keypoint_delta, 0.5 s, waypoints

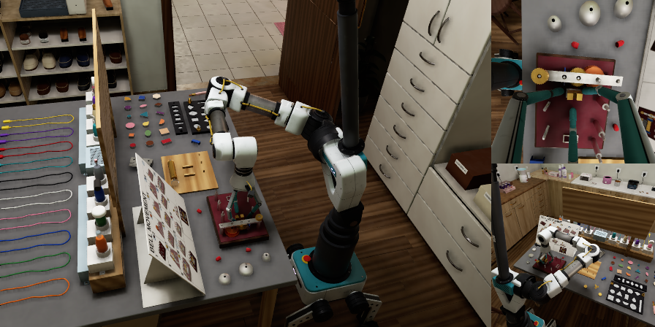R 46 1177 1023, -1 100 -10, -98 1 18, 45, tips 0 -29 200, 25 13 199, -26 15 199. Base. Camera 1228, 4 67 74, 100 -6 0

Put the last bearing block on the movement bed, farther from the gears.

R500485500505500500496500501t500501500i501503501m500500500 B500500500
